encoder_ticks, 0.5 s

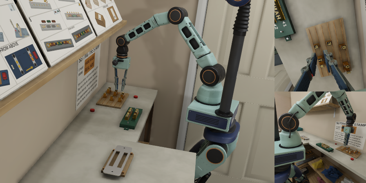R joints 10 37 10 91 -8 53 80, 567 -24 921, -1 0 -100, 97 22 -1, 24. Torso joints 346. Base. Camera -293 1864 1665, 34 -87 -35, -91 -40 10
2159,2472,2163,3081,1962,2656,2959,24,346,0,0,2048

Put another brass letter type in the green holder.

2194,2577,2150,2934,1961,2689,2900,24,346,0,0,2048
